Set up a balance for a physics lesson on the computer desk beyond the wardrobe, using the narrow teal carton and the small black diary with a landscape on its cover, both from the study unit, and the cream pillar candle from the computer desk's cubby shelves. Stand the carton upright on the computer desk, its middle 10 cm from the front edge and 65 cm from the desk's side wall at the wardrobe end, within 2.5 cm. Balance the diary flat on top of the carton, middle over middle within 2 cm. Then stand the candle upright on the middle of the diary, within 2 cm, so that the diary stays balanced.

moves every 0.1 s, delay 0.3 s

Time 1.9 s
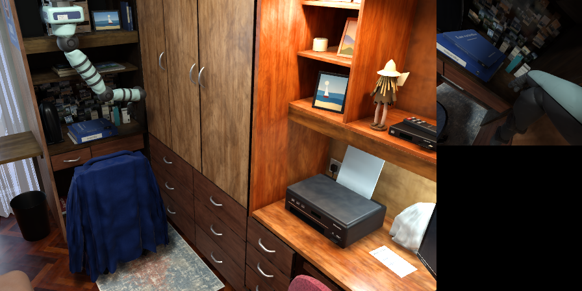C525 R345742879500600500445500584096t515488623i526605624m505606625r484606622l460602603e326677802

hold
R499499501500501501500t500503501i500497501m500496500r500496500l501497501
R498499503501502502500t500507501i499493501m500493500r501493500l501495503
R496497506501504504500t500510501i499490501m500490500r501491500l501493503
R493496509501508506500t500510500i499490500m500490500r501490500l501495503
R491494513503511508500t500510500i499491500m500490500r501490500l501495502
R489493514503512510500t500510500i499491500m500490500r501490500l501494502
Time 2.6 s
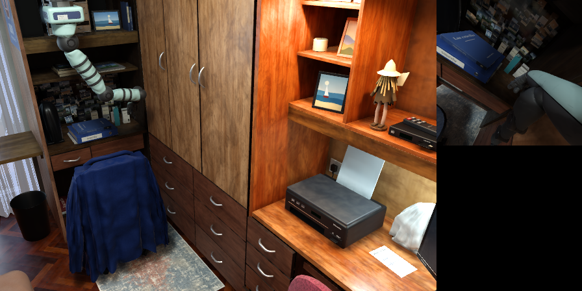C525 R345741880498600501447498585092t515493624i525599626m505601625r484600622l461598605e326677802

R489492516503513510500t500506500i499491500m500490500r501490500l502492502
R489492517504514510500t500506500i500497500m500495500r500495500l502491501
R487493516504514511500t500505500i500497500m500496500r500497500
R488493516503514511500m500499500
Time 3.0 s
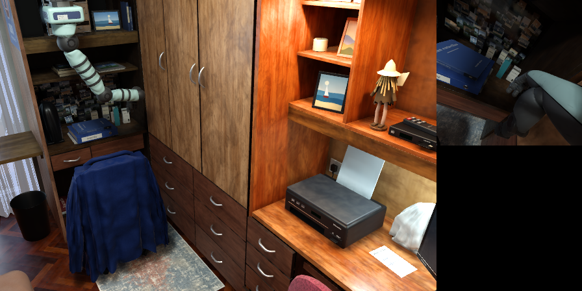C525 R340738886485599506463489592066t515506624i524587626m505587625r486587622l463590608e324678802

R488493516503513511500t500513499i499493499m500496499
R487493516504513511500t500501500i500499500m500499500r500499500
R488492516504514511500i500501500
R487493516503514511500
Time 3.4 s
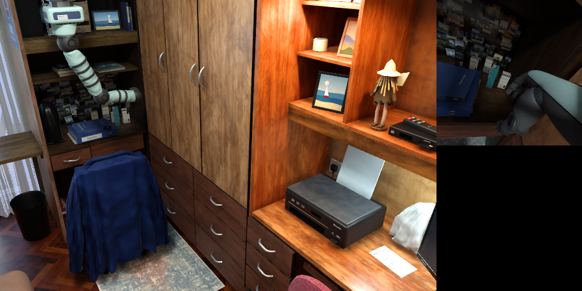C525 R334735894471595515486480597056t515512624i524582626m505583625r486583622l465582609e319680800

R488493516503514511500
R488493516504513510500t500499500
R487494516504514510500
R487493516503514511500
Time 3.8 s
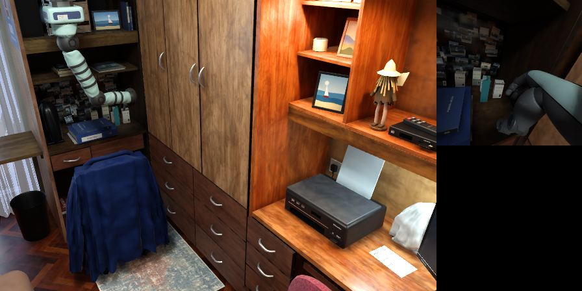C525 R328731902460588527511475596054t515513624i524582626m505582625r486582622l465582609e314682798

R487494515503514511500
R488493516504514510500
R486494515504514510500
R487493516504514511500
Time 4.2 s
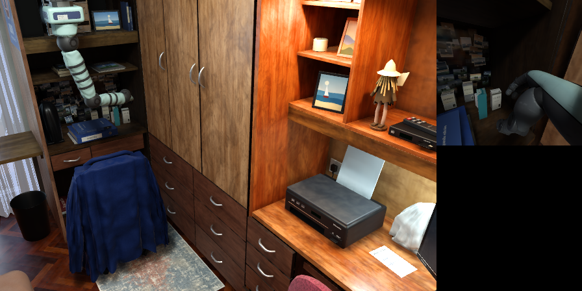C525 R323728910453579541535474590054t515512624i524582626m505582625r486582622l465582609e307684795

R486493516503513511500
R486493516503513511500
R486494516503514510500
R486494515503514510500
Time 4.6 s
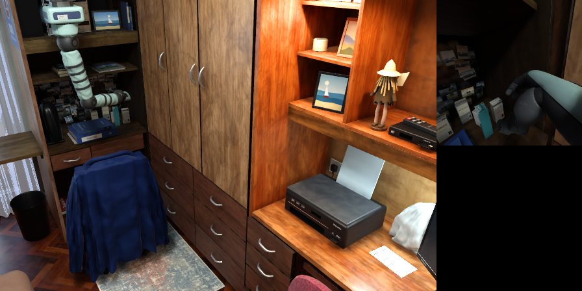C525 R317725917451568555557477579055t515512624i524582626m505582625r486582622l465582609e301685792

R486493516504514511500
R486493516504514511500
R487493516503513510500
R487494515502513509500
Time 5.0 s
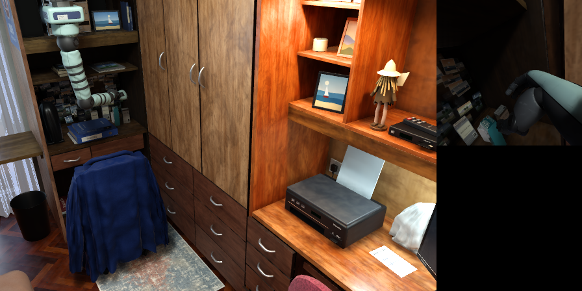C525 R311721925454557568575485564055t515512624i524582626m505582625r486582622l465582609e297686792

R489495513502511508500
R491496510502509507500
R494497507502506505500
R495498505501504503500
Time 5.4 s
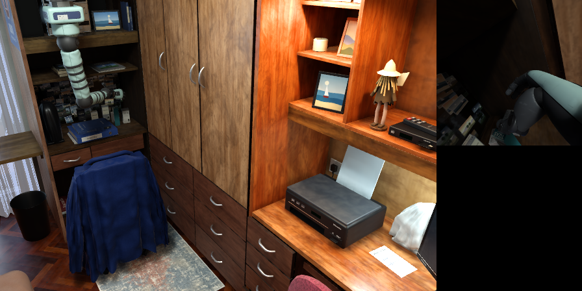C525 R305718932460547579588495547055t515512624i524582626m505582625r486582622l465582609e294685796

R498499502
hold
hold
hold
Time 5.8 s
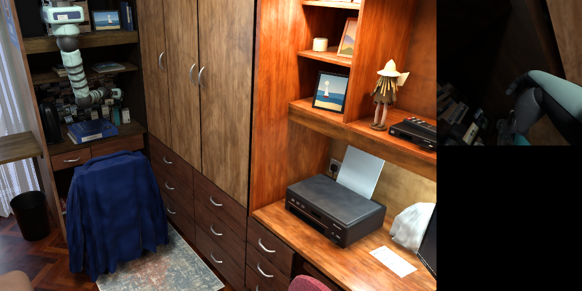C525 R303716935464542583592500539055t515512624i524582626m505582625r486582622l465582609e292684800

R501504500e500504500
R500511500e500511500
R500517500e500518500
R500522500e500521501
R500526500e500521501
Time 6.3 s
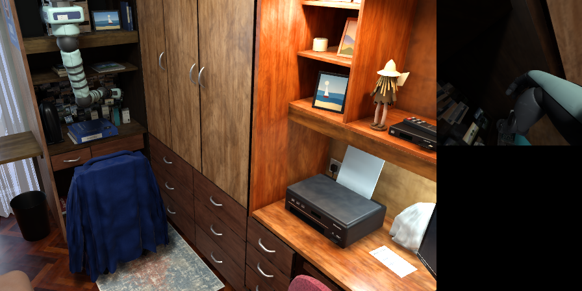C525 R303717935464543583592500539055t515512624i524582626m505582625r486582622l465582609e291685800

R500525500e500520501
R500522500e500520501
R500519500e500520500
R500519500e500520500
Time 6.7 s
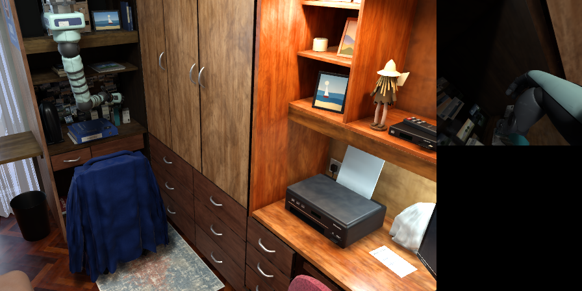C525 R303727935464543583592500539055t515512624i524582626m505582625r486582622l465582609e291693800

R500519500e500520500
R500520500e500520500
R500520500e500520500
R500519500e500520500
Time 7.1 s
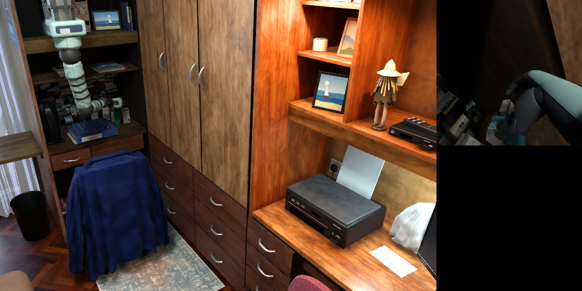C525 R303736935464543583592500539055t515512624i524582626m505582625r486582622l465582609e291702800

R500519500e500520500
R500517500e500520500
R500511500e500518499
hold
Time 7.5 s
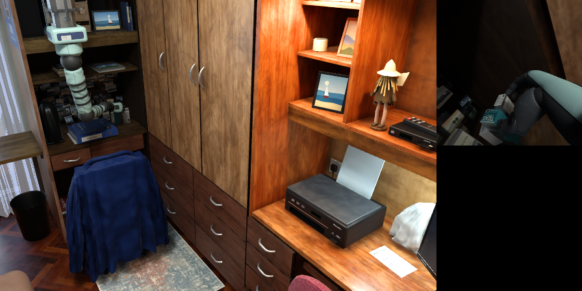C525 R303745935464543583592500539055t515512624i524582626m505582625r486582622l465582609e291711800

hold
hold
hold
hold
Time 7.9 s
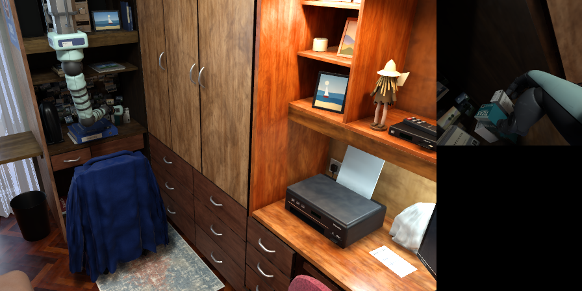C525 R303750935464543583592500539055t515512624i524582626m505582625r486582622l465582609e291718800

R499503504
R496505509
R493508516501501500500
R491512521
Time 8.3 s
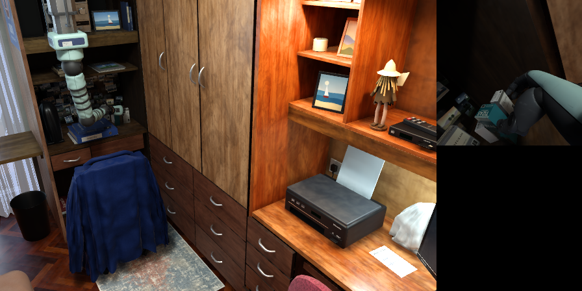C525 R303750936464543583592500539055t515512624i524582626m505582625r486582622l465582609e291718800

R491511522
R492510520
R492510518
R492509517
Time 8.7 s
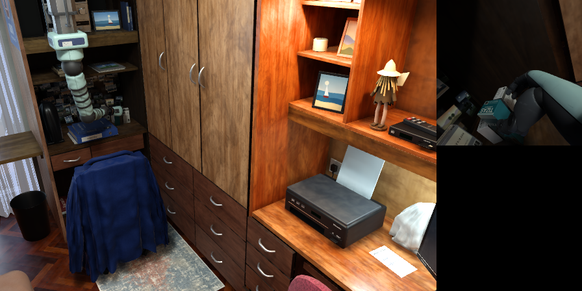C525 R299754943465542584592500539055t515512624i524582626m505582625r486582622l465582609e290715808

R494507513
R497505508
R499502504
hold
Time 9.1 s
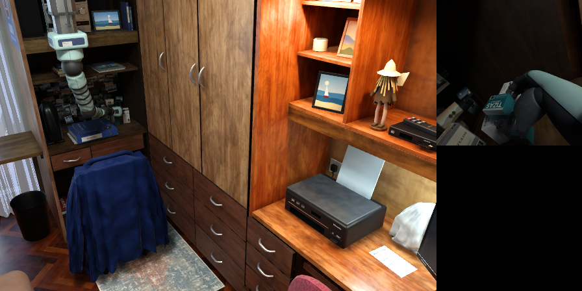C525 R296758951465542584592500539055t515512624i524582626m505582625r486582622l465582609e288710820

hold
R500501499t500502500i500498500m500498500r500498500l501497500
Rt500505500i500495500m500495500r500495500l501493500
Rm500495500l501493500
Rt500504500i500495500m500495500r500495500l501493500
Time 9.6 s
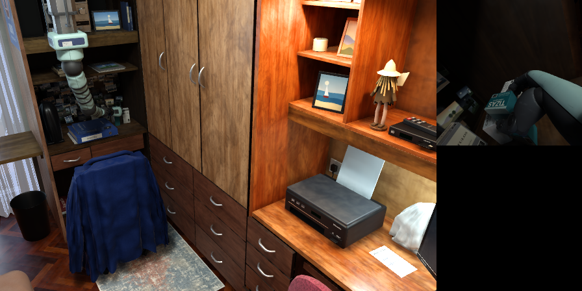C525 R296759953465542584592500538055t515512624i524582626m505582625r486582622l465582609e288708824

Rt500504500i500495500m500495500r500495500l501494500
Rt500504500i499495500m500495500r500495500l501494500
Rt500504500i499494500m500495500r500495500l501495500
Rt500499500i499494500m500495500r500495500l501495500
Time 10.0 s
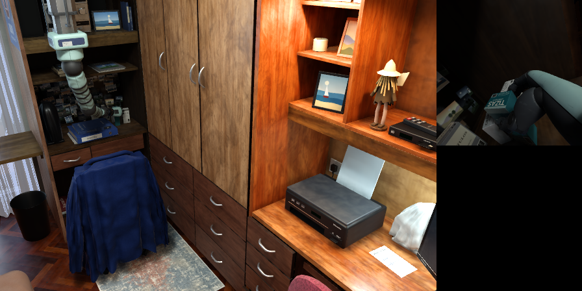C525 R296759953465542584592500538045t515517624i523577626m505576625r487577622l466574609e288708824

Rt500501500i500499500m500499500r501494500l500498500
Rt500508499i500498499
Rt501516497i500497498m500500499r500498499
Rt501518497i500494499m500497499r500497499
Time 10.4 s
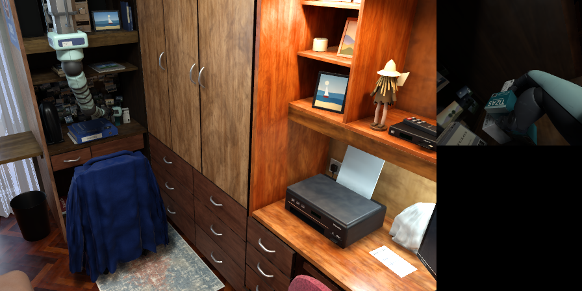C525 R296759953465542584592500538038t515518625i523570626m505571626r487571622l468567609e288708824

R500499500t500515497r500497499
R500495500i499492499m500495499r500497499l500499500
R500490499t500514497
R500481497
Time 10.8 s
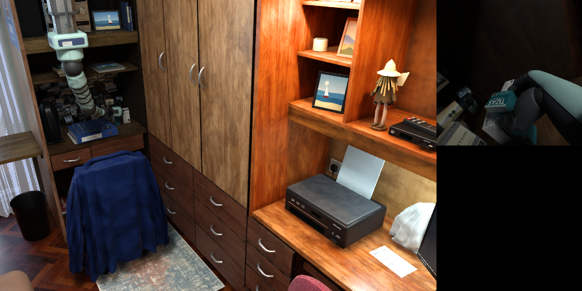C525 R296759953465542584592500538036t516521624i523571625m505571625r487570622l468567609e288708824

R500472493
R500466484500498500500
R501465475500497500500
R501466468500497500500
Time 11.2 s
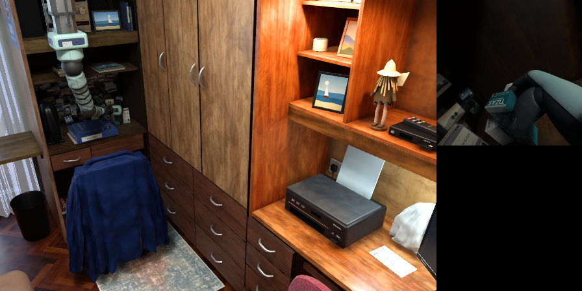C525 R296754952465542584592500538035t515521624i523571626m505571625r487570622l468566609e288710820

R500467465501496501500
R500468464501495501500
R501469463501495500500
R500470466501496500500
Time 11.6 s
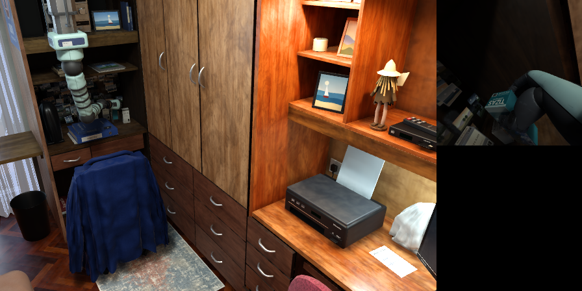C525 R296740942462543582591500542035t515521624i523570626m505571625r487570622l468566609e290716805

R500473469500496500500
R500478475500497500500
R500483480501497500500
R500488487
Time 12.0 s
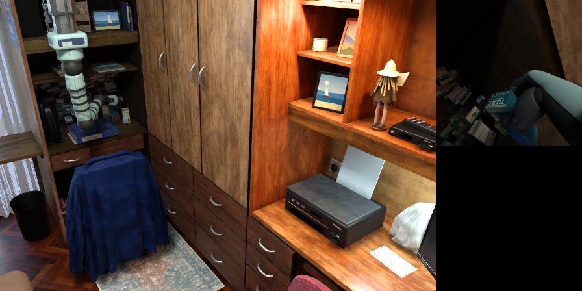C525 R295726925457542580588500547035t515521624i523570626m505571625r487570622l468566609e292720789

R501493492500499500500
R499497497
R500499499
hold
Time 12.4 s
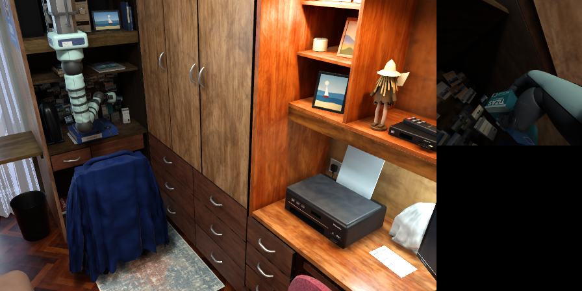C525 R295718916454542578586500551035t515521624i523570626m505571625r487570622l468566609e292721781

hold
hold
B498500499
B493499496
